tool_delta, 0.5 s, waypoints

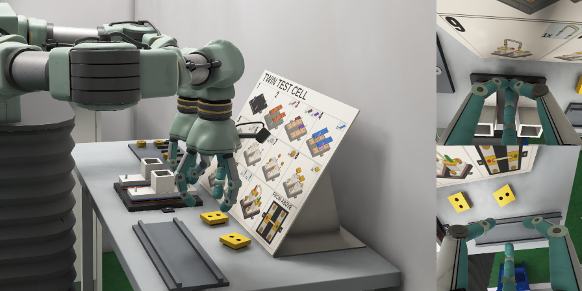R 5 435 1225, 0 100 1, -32 1 -95, 55, tips 0 -35 146, 31 17 147, -31 18 147. L -44 494 1524, 0 100 0, 79 0 -61, 3, tips 0 8 146, 8 -5 147, -9 -5 147. Base. Camera 535, 1 27 96, 100 -4 0

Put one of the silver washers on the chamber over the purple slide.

R500500500500500500501t500500500i500500500m500500500 L473521450500500443497t500496498i494504497m506503497 B500500500
